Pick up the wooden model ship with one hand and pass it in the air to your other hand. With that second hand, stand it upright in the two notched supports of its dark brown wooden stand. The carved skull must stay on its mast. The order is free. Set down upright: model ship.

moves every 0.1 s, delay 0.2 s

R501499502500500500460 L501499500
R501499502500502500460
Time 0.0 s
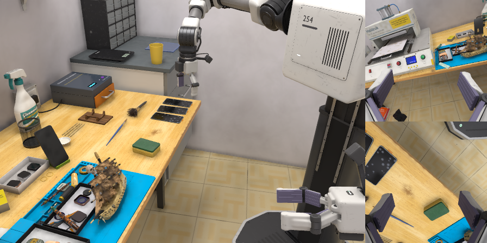C529 R506628542500600500548500412096e530545612 L540596347403515519523535591096e632519337

R499500502500505500460
R497500502499509500460
R494500502499513500471
R492501501499516500500
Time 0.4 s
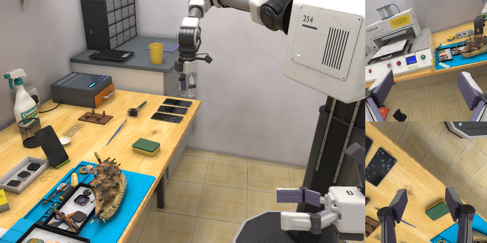C529 R505628543500600500542500409046e530544611 L540596347403515519523535591096e632519337

R490502502499519500500
R488502501499521501500 L501500500
R487501501498522501500
R486500501498522501500
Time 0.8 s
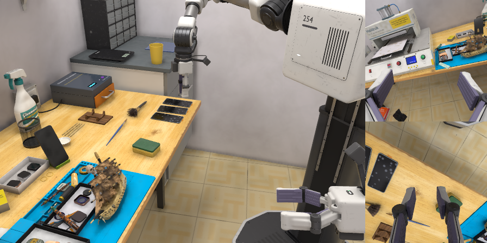C529 R501629543500600498518498402034e527537608 L540596347403515519523535591096e632519337

R486501500498522501500
R486501500498522501500
R486501499498522501500
R484500498497522501500
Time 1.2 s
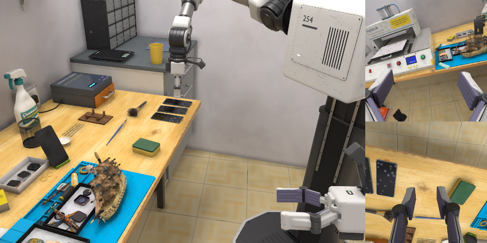C529 R495630543498600496488496401034e523530603 L540596347403515519523535591096e632519337

R484500498497521502500
R483500497497521502500
R483501497497521502500
R482500495496522502500
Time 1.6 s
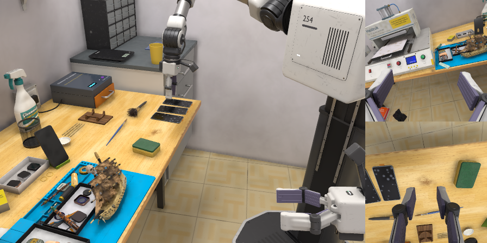C529 R488631542495600494459492409034e519525598 L540596347403515519523535591096e632519337

R482500494496522502500
R482499494495521502500
R481499493495521502500
R481499492495522502500
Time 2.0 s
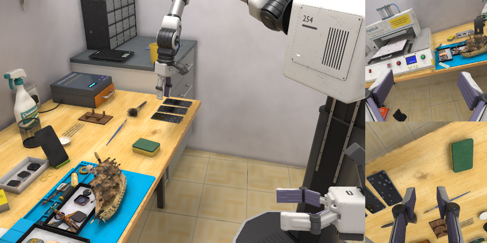C529 R480631540491599491435487425034e514520591 L540596347403515519523535591096e632519337

R480499491495521502500
R480499489494521502500
R480499488493520502500
R479499487492521502500
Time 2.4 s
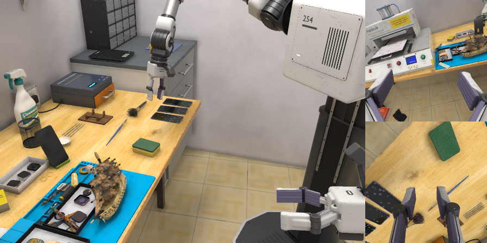C529 R472631536485598488416481449034e510516582 L540596347403515519523535591096e632519337

R479499486492521502500
R480499484491520502500
R480498482491519501500
R480498481490519501500
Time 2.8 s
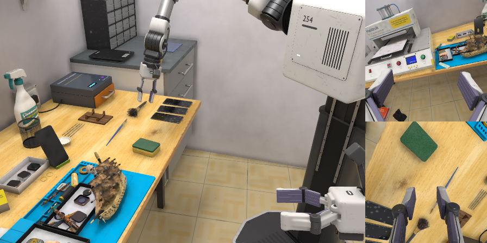C529 R463631530479596482406475477034e506514573 L540596347403515519523535591096e632519337

R480498479490519501500
R481499477489519501500
R481499475488519500500
R482499473487518499500
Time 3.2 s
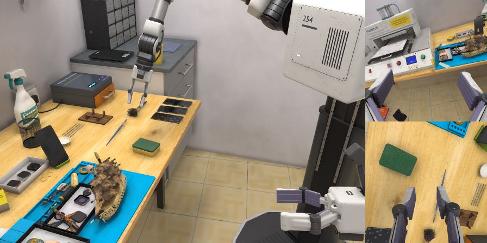C529 R455631522473593476404473506034e502513562 L540596347403515519523535591096e632519337

R483498471487518499500
R484499469486517498500
R486499467485516498500
R488499465484515497500
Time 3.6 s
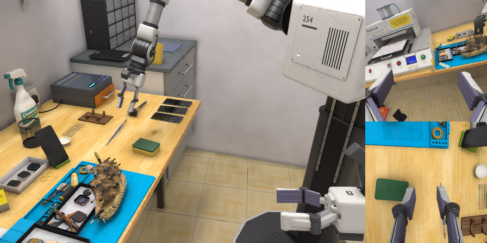C529 R447631510467589468409479534034e498514550 L540596347403515519523535591096e632519337

R490499464484515496500
R491499463484514495500
R492499461484513494500
R496500460483512493500
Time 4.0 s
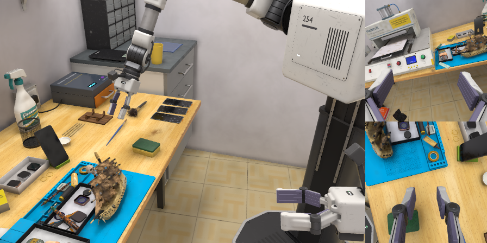C529 R441631496464583457417493556034e496517538 L540596347403515519523535591096e632519337

R498500459483512492500
R500500458483511492500
R502500458483510491500
R504500461484509491500
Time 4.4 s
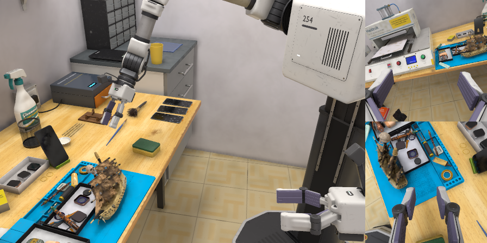C529 R439631479464575445428515568034e495521525 L540596347403515519523535591096e632519337

R505500466486507491500
R505500474489505493500
R504499482492503495500
R503499491495502497500
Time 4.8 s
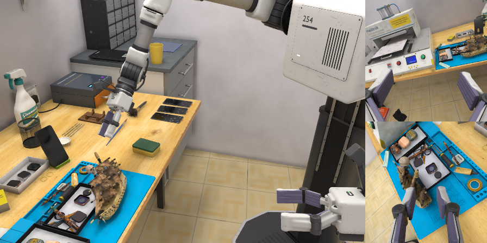C529 R440632465466568435438536570034e495526516 L540596347403515519523535591096e632519337

R502499497
hold
hold
hold
hold
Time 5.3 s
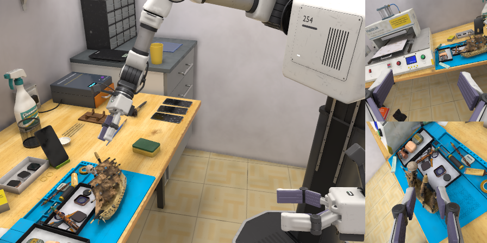C529 R441632462467566433441541569034e495527514 L540596347403515519523535591096e632519337

R501499502
R501499503
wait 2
R501499501
hold
